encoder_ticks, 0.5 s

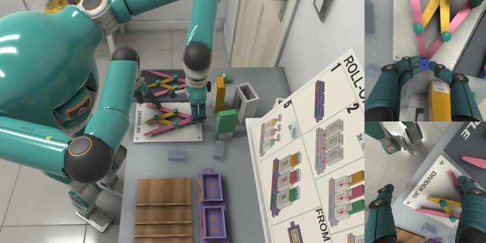R joints 124 24 -77 116 96 -84 47, 291 92 33, 0 2 -100, 33 94 2, 126, tips 0 -75 146, 12 74 147, -12 74 146. L joints 120 74 -88 119 -79 78 -160, 451 177 40, 1 -2 -100, -65 76 -2, 14, tips 0 16 145, 12 -17 147, -12 -14 146. Torso joints 387. Base. Camera 707 -352 823, -29 50 -81, 87 49 -1
3460,2323,1172,3363,3145,1092,2588,126,0,-75,146,12,74,147,-12,74,146,3419,2892,1047,3401,1148,2941,230,14,0,16,145,12,-17,147,-12,-14,146,387,0,0,2048

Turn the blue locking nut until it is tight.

3460,2319,1169,3355,3150,1087,2584,126,0,-75,146,12,74,147,-12,71,148,3418,2892,1047,3400,1148,2940,230,31,0,24,146,12,-24,147,-12,-24,146,386,0,0,2048
